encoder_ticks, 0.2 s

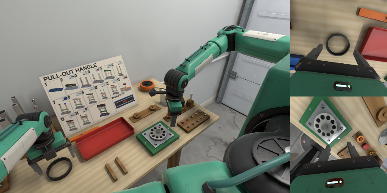R joints 86 23 -104 115 79 -77 39, 452 -27 84, 2 1 -100, 82 -58 1, 58. L joints 80 62 -98 89 86 -72 26, 595 445 47, 0 -1 -100, -4 -100 1, 106. Torso joints 609. Base. Camera 103 403 598, 64 -51 -58, -64 -77 -2
3030,2313,861,3356,2943,1174,2490,58,2954,2756,933,3064,3021,1226,2339,106,609,0,0,2048

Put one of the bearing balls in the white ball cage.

3043,2334,847,3373,2946,1181,2379,52,2955,2757,933,3064,3021,1225,2339,106,608,0,0,2048
